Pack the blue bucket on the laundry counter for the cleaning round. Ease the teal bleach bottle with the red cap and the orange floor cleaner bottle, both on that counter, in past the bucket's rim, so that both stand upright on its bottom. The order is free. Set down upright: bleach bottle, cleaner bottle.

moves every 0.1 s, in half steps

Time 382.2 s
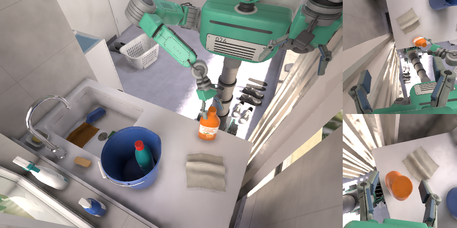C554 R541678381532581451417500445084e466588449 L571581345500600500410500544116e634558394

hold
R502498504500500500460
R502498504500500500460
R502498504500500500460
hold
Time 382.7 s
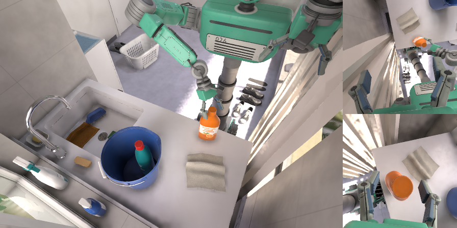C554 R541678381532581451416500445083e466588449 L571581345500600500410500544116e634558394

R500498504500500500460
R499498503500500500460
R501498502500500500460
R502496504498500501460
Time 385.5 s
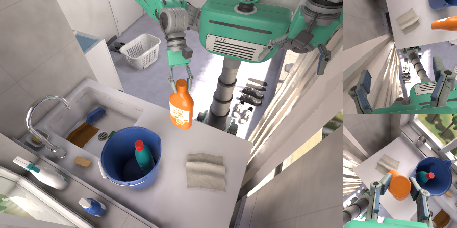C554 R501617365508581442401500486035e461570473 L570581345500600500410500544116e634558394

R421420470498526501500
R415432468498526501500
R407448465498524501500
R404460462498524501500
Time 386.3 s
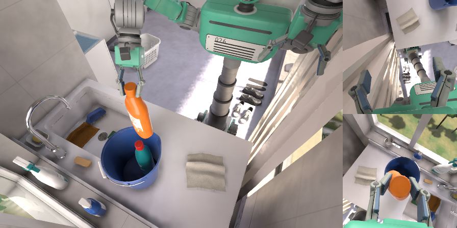C554 R461604348489581443402500519035e463574465 L570581345500600500410500544116e634558394

R401490461498518501500
R410490466498516501500
R427490474498514501500
R451490483
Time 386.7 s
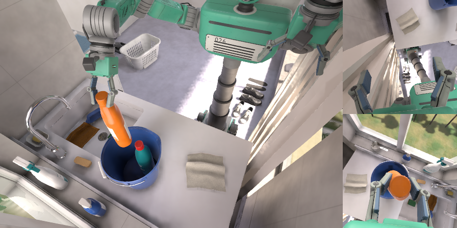C554 R442604341483581444404500530035e466581454 L570581345500600500410500544116e634558394

R480490494498504501500
hold
R510490507
hold
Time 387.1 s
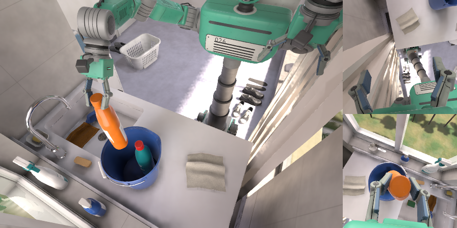C554 R440604340482581444405500530035e468583452 L570581345500600500410500544116e635557394

R507490506501500502500
hold
hold
hold
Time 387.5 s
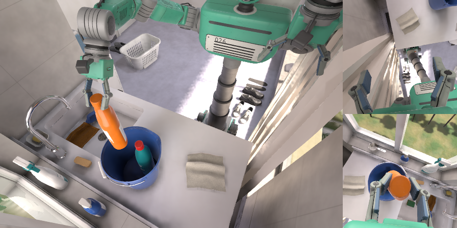C554 R440604339482581444405500530035e468583451 L570581345500600500410500544116e634558394

hold
R509488511
R512488512
R512488512
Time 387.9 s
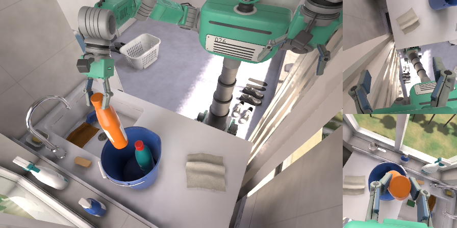C554 R440604340482581444405500530035e468582452 L570581345500600500410500544116e634558394

hold
hold
hold
hold
R508510503
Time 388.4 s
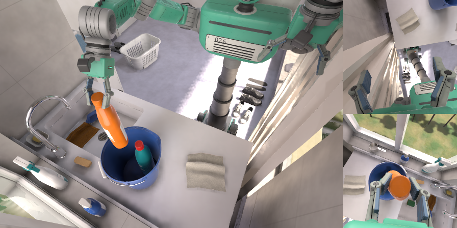C554 R440604340482581444405500530035e468582452 L570581345500600500410500544116e634558394

R507534497
R507566490
R504584485e483544481
R505600482
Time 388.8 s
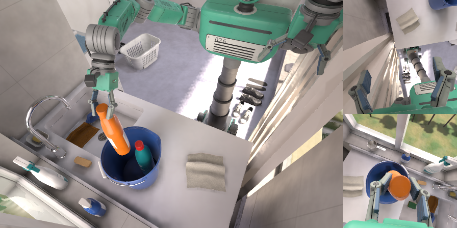C554 R440617337482581444405500531035e464586452 L570581346500600500410500544116e634558394

R504600480
R503600483
R506598484
R506598484
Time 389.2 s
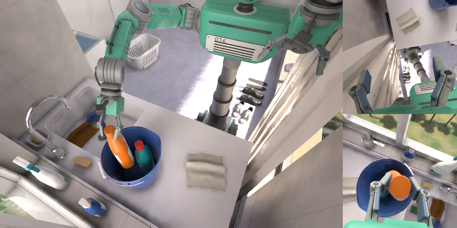C554 R440640332482581444405500530035e462595448 L570581345500600500410500544116e635557394

R507598486e501566464
R505596491
R505588496
R504572500
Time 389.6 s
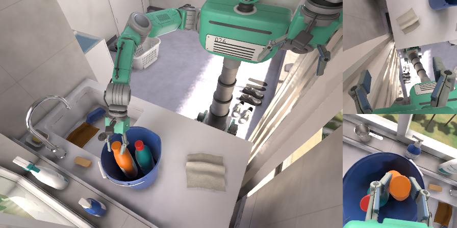C554 R440660329482581444405500530035e461606444 L570581345500600500410500544116e635557394

R506558504
R509540505
R508526507
R508518507
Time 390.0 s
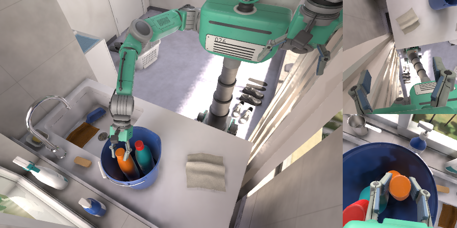C554 R440674328482581444405500530035e461611442 L570581345500600500410500544116e635557394

R505512506
R507502506
hold
hold
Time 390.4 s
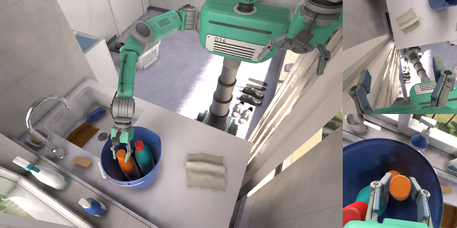C554 R440677328482581444405500530035e461612442 L570581345500600500410500544116e635557394

hold
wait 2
R504498505500500500526
hold
hold
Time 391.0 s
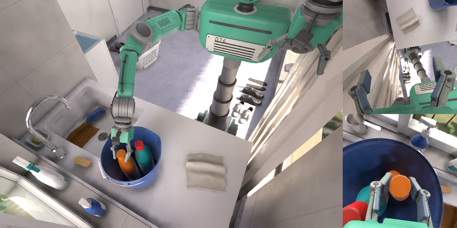C554 R440677328482581444405500530035e461612442 L570581346500600500410500544116e635557394

hold
hold
hold
R504492505
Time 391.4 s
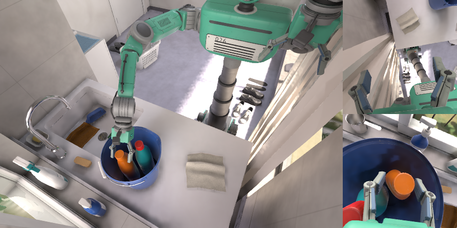C554 R440677328482581444405500530062e461613442 L570581346500600500410500544116e634557394

R505474511
R507452521
R513430534e485458524
R522422547e480446538
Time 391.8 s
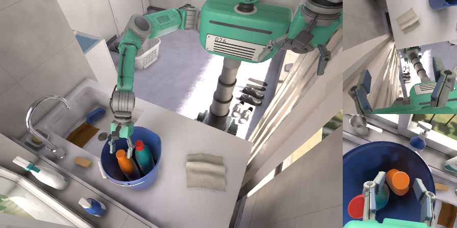C554 R441669332482581444405500530062e459606446 L570581345500600500410500544116e634557394

R527424565e476436553
R534436579e477432561
R536450585e481438564
R536464578e486450557
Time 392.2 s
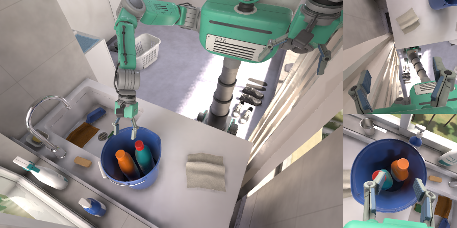C554 R447656346482580443405500530062e454590460 L570581346500600500410500544116e634558394

R528474562e490466542
R521482541e494482525
R513490518
R505498506
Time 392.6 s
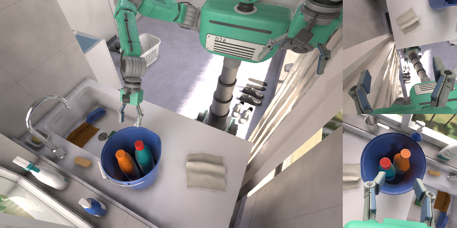C554 R451653355482580443405500530062e453584467 L570581346500600500410500544116e634558394

hold
hold
hold
hold
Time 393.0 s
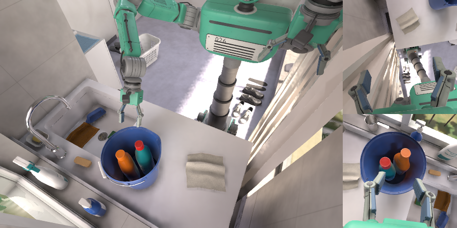C554 R451653355482581444405500530062e453584467 L570581346500600500410500544116e634558394

R502496499
R500496496
hold
hold
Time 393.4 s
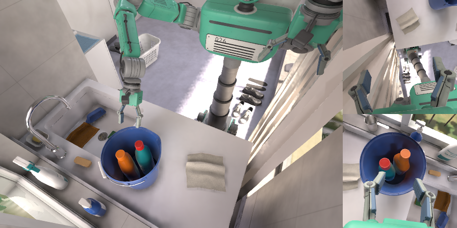C554 R451653354482581444405500530062e453585467 L570581346500600500410500544116e634558394

hold
hold
hold
hold
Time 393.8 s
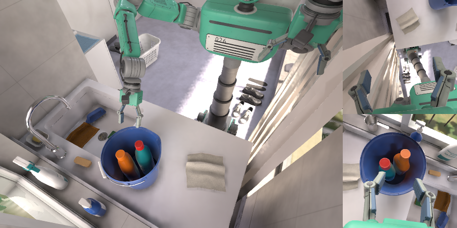C554 R451653355482581444405500530062e453585467 L570581346500600500410500544116e634558394

hold
hold
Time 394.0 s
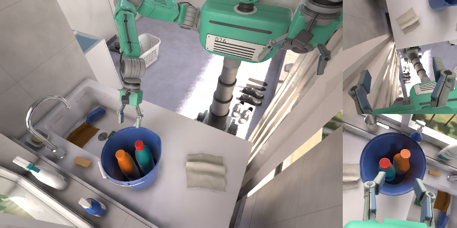C554 R451653355482581444405500530062e453585467 L570581346500600500410500544116e634558394

hold
hold
hold
hold
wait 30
done
